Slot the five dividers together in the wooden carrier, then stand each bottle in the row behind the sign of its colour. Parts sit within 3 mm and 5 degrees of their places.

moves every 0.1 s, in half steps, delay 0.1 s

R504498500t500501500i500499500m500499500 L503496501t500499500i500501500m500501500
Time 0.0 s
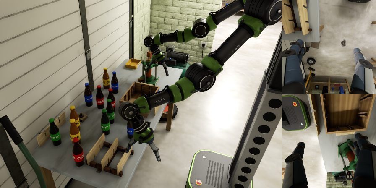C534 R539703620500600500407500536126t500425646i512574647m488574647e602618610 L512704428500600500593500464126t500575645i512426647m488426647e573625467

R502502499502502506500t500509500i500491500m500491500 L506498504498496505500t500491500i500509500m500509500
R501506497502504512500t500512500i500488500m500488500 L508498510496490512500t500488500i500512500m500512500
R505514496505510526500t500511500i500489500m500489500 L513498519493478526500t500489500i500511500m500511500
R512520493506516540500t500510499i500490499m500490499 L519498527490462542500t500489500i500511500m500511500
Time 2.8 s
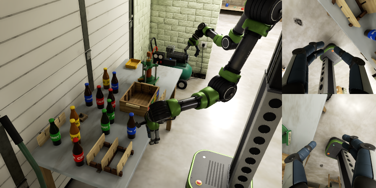C534 R617706708500600499600500508068t500457645i512542647m488542647e662645628 L522702450500600501468500595024t500521645i512480646m488480646e603645476

R527474554502536499500
R510468509502530499500
R498470484502522499500
hold
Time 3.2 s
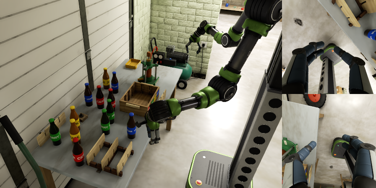C534 R620702714500600499599500489068t500457645i512542647m488542647e663644629 L522702450500600500468500595024t500521645i512480646m488480646e603645476

hold
hold
R502498499
hold
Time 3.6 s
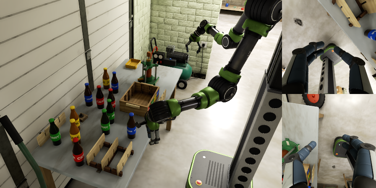C534 R619701712500600500599500487068t500457645i512542647m488542647e663645628 L522702450500600501468500595024t500521645i512480646m488480646e603645476

hold
hold
hold
R504498499 L503498497
hold
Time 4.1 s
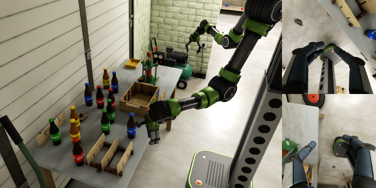C534 R619701712500600500599500487068t500457645i512542647m488542647e663645628 L522702450500600500468500595024t500521645i512480646m488480646e603645476

hold
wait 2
B504502498
B511506495
B519511491
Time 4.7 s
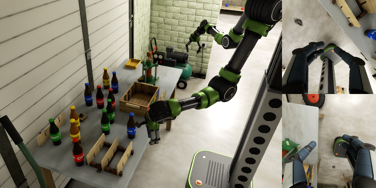C534 R620701712500600500599500487068t500457645i512542647m488542647e661645627 L521702450500600500468500595024t500521645i512480646m488480646e601645476

B526515487
B533519484
B540522481
B546525478
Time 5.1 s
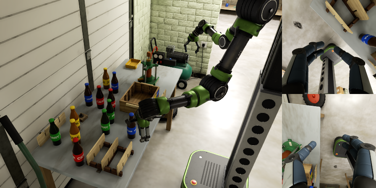C534 R613701712500600500599500483068t500457645i512542647m488542647e651645626 L505702455500600500472500596024t500521645i512480646m488480646e583645477

B550527475
B554530474
B558531472
B561533471
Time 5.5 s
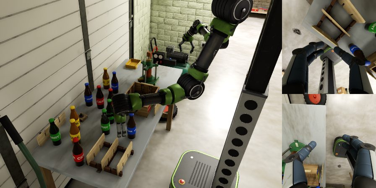C534 R602701713500600500597500476068t500457645i512542647m488542647e633645624 L476702464500600500478500598024t500521645i512480646m488480646e554645481

B562533470
B562534470
B562534470
B561533470
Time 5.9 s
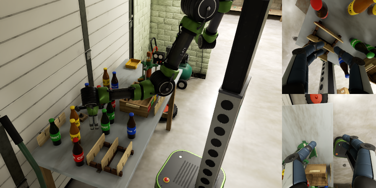C534 R588701715500600500595500468068t500457645i512542647m488542647e611645624 L441702477500600500487500599024t500521645i512480646m488480646e521645488

B559532471
B555530473
B550528476
B545525478
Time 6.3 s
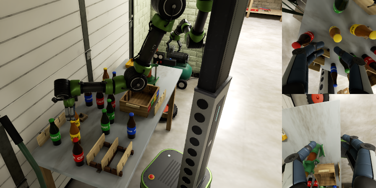C534 R576701718500600500592500460068t500457645i512542647m488542647e592645625 L410702493501600500495500600024t500521645i512480646m488480646e492645496

B540522480
B534519483
B527515487
B520511491
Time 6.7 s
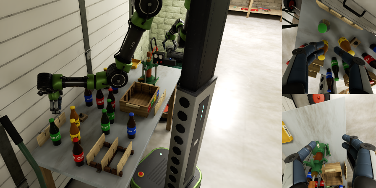C534 R568701720500600500589500455068t500457645i512542647m488542647e580645626 L390702505501600500500500600024t500521645i512480646m488480646e474645503

B512507494
hold
hold
hold
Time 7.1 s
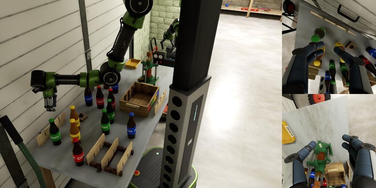C534 R565701721500600500589500454068t500457645i512542647m488542647e578645627 L385703508501600500502500600024t500521645i512480646m488480646e470645505

hold
hold
hold
hold
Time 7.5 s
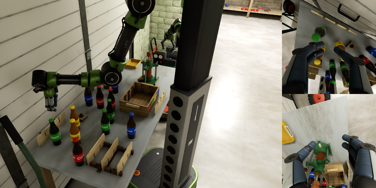C534 R566701721500600500589500454068t500457645i512542647m488542647e578645627 L386702508500600500502500600024t500521645i512480646m488480646e470645505

hold
hold
hold
hold
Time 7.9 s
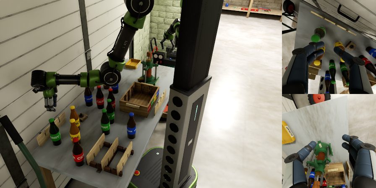C534 R566701721500600500589500454068t500457645i512542647m488542647e578645627 L385702508500600500502500600024t500521645i512480646m488480646e470645505

hold
hold
L493520503500484500500
L486540507500466500500
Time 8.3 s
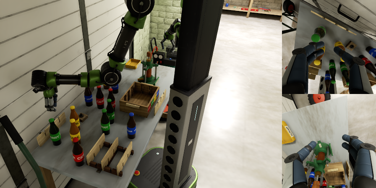C534 R566701721500600500589500454068t500457645i512542647m488542647e578645627 L385702508500600500502500600024t500521645i512480646m488480646e470645505

L475560514500444500500
L467568521500428500500
L458568524501416502500
L454566526501410502500
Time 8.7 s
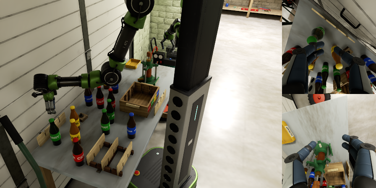C534 R566701721500600500589500454068t500457645i512542647m488542647e578645627 L381711510501600500473500596024t500521645i512480646m488480646e470645506

L456566525499406503500
L462570523499406503500
L470576517499408503500
L477580513499412503500
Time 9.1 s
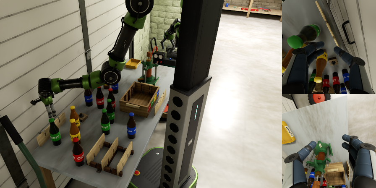C534 R566701721500600500589500454068t500457645i512542647m488542647e578645627 L374722514501600500431501572024t500521645i512480646m488480646e470645508

L486576507501426502500
L491566505501442504500
L497546503501462504500
L498524501499480503500
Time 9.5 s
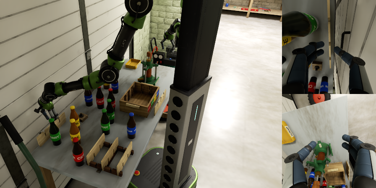C534 R566701721500600500589500454068t500457645i512542647m488542647e578645627 L372733516501600501408500540025t500521645i512480646m488480646e467644510

L500508500
hold
hold
hold
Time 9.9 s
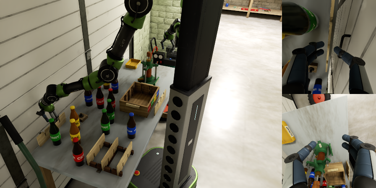C534 R566701721500600500589500454068t500457645i512542647m488542647e578645627 L372736516500600500406500535025t500521645i512480646m488480646e467644510

L502532499t500496500i500503500m500503500
L502562499i500504500m500504500
L504570499t500495500
L503556497t500495500i500504500m500504500
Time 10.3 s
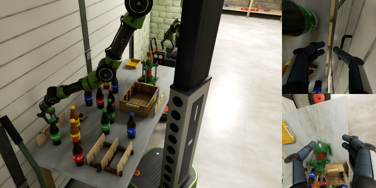C534 R566701721500600500589500454068t500457645i512542647m488542647e578645627 L372742516500600500406500535018t500518645i512483646m488483646e462641510

L503532497t500495500i500504500m500504500
Lt500495500i500504500m500504500
Lt500495500i500504500m500504500
Lt500495500i500504500m500504500
